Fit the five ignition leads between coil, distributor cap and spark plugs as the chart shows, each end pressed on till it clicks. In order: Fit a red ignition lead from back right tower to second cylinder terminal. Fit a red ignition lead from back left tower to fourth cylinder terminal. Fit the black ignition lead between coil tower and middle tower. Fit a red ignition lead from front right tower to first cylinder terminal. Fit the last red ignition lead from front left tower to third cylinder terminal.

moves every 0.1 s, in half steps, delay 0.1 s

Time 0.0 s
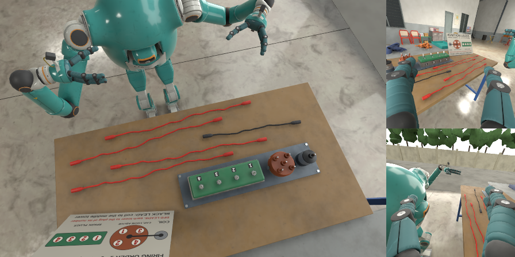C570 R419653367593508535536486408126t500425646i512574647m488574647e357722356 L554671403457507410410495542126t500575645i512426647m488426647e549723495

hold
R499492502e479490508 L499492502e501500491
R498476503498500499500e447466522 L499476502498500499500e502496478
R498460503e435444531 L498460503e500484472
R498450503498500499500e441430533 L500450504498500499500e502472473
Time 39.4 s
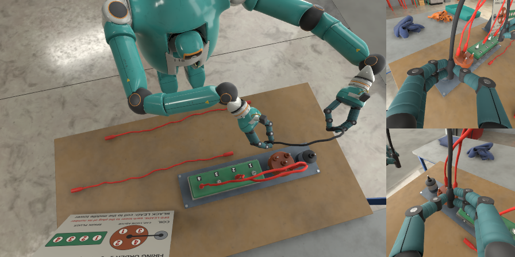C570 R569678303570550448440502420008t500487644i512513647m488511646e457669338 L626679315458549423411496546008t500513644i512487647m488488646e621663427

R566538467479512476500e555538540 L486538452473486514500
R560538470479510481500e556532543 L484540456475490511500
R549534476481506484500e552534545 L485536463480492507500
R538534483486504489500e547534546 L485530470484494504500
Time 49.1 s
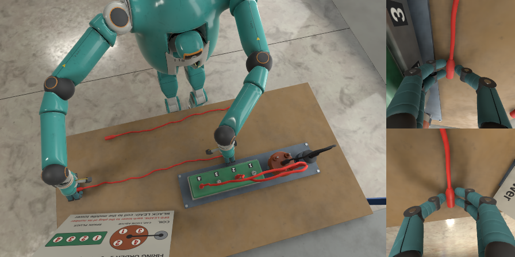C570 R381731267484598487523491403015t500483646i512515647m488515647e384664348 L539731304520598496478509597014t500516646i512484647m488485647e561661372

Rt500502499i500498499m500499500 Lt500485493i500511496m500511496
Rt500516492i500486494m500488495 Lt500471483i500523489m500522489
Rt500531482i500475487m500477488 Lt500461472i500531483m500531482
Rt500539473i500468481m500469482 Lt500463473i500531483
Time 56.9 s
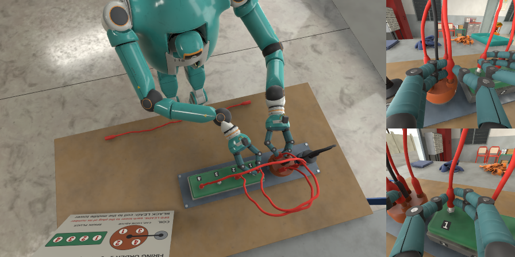C570 R560703283554523419417499444008t500487644i512513646m488511646e458698353 L582700297500519402400504501007t500512644i512486646m488488646e597707425

R502532497503500502500e510514518 L499534497505500499500e485514502
R502540497505500503500e510516515 L500542496e484516500
R503538495505500503500e506512510 L501542494506498501500e487514499
R503534495505500503500 L502542492508498502500t500463474i500531483m500529484e487514499
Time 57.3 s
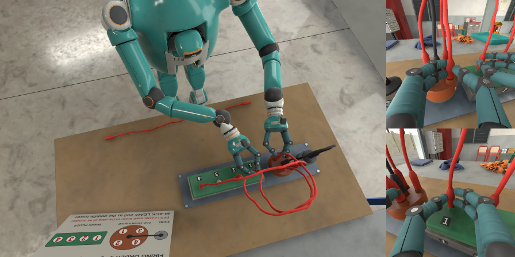C570 R560706283554523419417498444008t500488644i512513646m488512646e460700356 L582702297500518402400505501007t500512644i512486646m488489645e594709426

R503534495t500536475i500468482 L501536494508500502500e491512499
R503532495 L501534494e496508500
R502524497 L501526494506500501500e496510500
R502516497503502502500 L502518497e493510500
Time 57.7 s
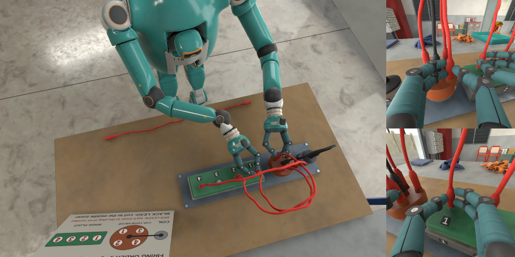C570 R560706283554523419417499444008t500488644i512514647m488512646e460700357 L582703297501518402400505500007t500511644i512485646m488489645e592710425

R502512497 L502514497503500502500e490510501
R502510497502500501500 L502512497e490508501
Lt500467478i500529485m500526487e493504500
R501510498 Lt500470481i500526487m500523489
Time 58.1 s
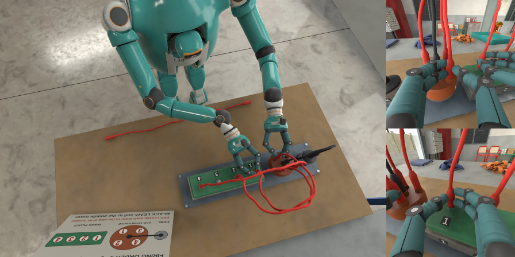C570 R560706283554523419417498444008t500488644i512514647m488512646e460701356 L582702297500519402400505500007t500511644i512486646m488489645e590712425

Lt500473485i500523490m500520491
Lt500477487i500520491m500517492
R501508498 L502512497t500480490i500517493m500514494
R501502498 L501504498t500484493i500514495m500511496
R500496500t500529483i500475488m500477489 L500496500500500500500t500489495i500510496m500508497
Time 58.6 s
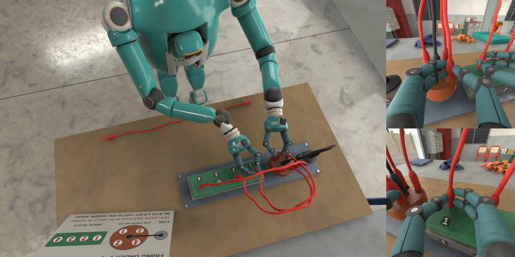C570 R560706283554523419417498444008t500488644i512513647m488512646e460701356 L582702297500519402400505500008t500512645i512485647m488488645e590713425

R500494500500500500500t500511496i500491497m500492497 L498494499t500496498i500504499m500503499
Rt500499500i500501500m500501500 Lt500500499i500499500m500499500
Rt500498500i500502500m500502500 Lt500501500i500498500m500498500
Rt500497500i500503500m500502500 Lt500502500i500497500m500497500
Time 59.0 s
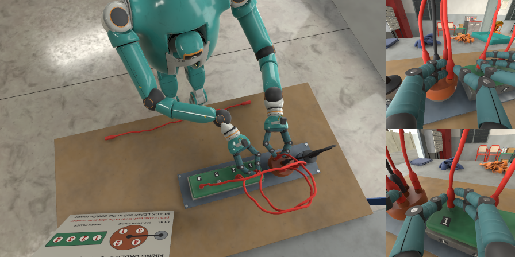C570 R560705283554524419417498444011t500486645i512515647m488514646e460701356 L582701297501519402400505500011t500513645i512484647m488487646e590713425

Ri500503500m500502500 L500506500t500503500
hold
Rt500500499m500501499
Rt500499500i500501500m500502500
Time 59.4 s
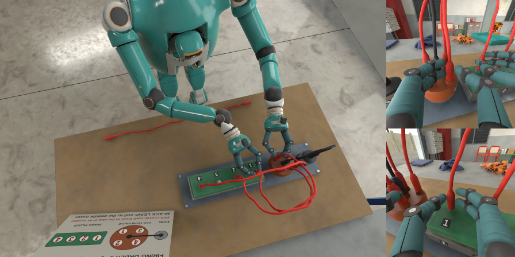C570 R560704283554523419417498444016t500483645i512518647m488516646e460700356 L582701297500518402400505501016t500516645i512482647m488484646e590712425

Rt500498500
R497502501t500497501 L501502503
R487492511505498503500 L499492513505502499500t500501500
R473480521508496510500 L498478527512504495500t500502500m500498500
R454472531511494516500m500501500 L495470539520508493500
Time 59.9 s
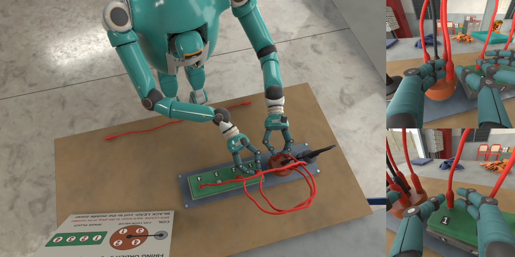C570 R558703285554526420418498443020t500481645i512518647m488517646e458701355 L582699299500521402400506502017t500517645i512482647m488484646e592712426

R437470535516490521500e439486466 L494468545525510489500t500502501m500498501
R421474535517486526500e426478461 L493472547527514486500
R412478534516484528500t500498500i500502499m500503500e422474463 L491478546530516485500t500503501i500498500m500497501
R404484532516484528500e419472468 L490484545530518485500
